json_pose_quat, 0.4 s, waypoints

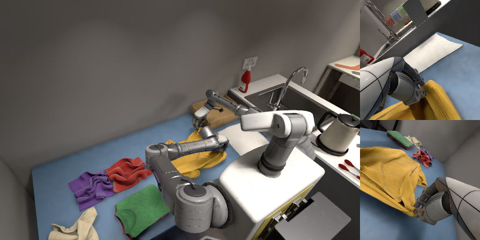R 725 -281 70, 0 10 -99, -1 99 10, 0, tips 18 49 132, 25 61 135, 6 58 134, -11 55 131. L 473 -281 72, 0 -11 -99, -1 99 -11, 0, tips 18 -47 133, 25 -63 135, 6 -61 135, -11 -57 131. Base. Camera -120 446 1081, 63 -42 -66, -52 -85 5
{"right": {"position": [0.725, -0.281, 0.070], "rotation": [0.001, -0.004, 0.999, 0.052], "gripper": 0.000, "thumb": [0.018, 0.049, 0.132], "index": [0.025, 0.061, 0.135], "middle": [0.006, 0.058, 0.134], "ring": [-0.011, 0.055, 0.131]}, "left": {"position": [0.473, -0.281, 0.072], "rotation": [0.001, 0.005, -0.999, 0.053], "gripper": 0.000, "thumb": [0.018, -0.047, 0.133], "index": [0.025, -0.063, 0.135], "middle": [0.006, -0.061, 0.135], "ring": [-0.011, -0.057, 0.131]}, "base": [0.000, 0.000, 0.000]}

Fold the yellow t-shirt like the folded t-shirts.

{"right": {"position": [0.726, -0.281, 0.070], "thumb": [0.020, 0.070, 0.122], "index": [0.022, 0.046, 0.129], "middle": [0.006, 0.052, 0.131]}, "left": {"position": [0.461, -0.281, 0.070], "thumb": [0.018, -0.054, 0.130], "index": [0.023, -0.055, 0.132], "middle": [0.006, -0.057, 0.134]}}
